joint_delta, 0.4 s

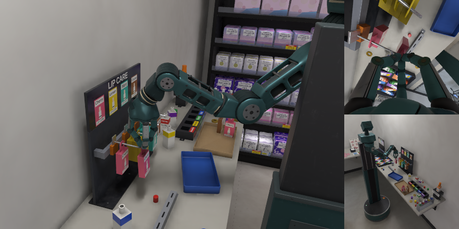R joints -115 42 76 -16 -81 -158, -129 527 249, 0 0 -100, 0 -100 0, 0, tips 0 -10 152, 7 4 152, -7 4 152. Torso joints 832. Base. Camera -860 232 708, 88 25 -41, 29 -96 5

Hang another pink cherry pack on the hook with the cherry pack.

R506527445499527507499t500512493i496492496m504492497 B500500500
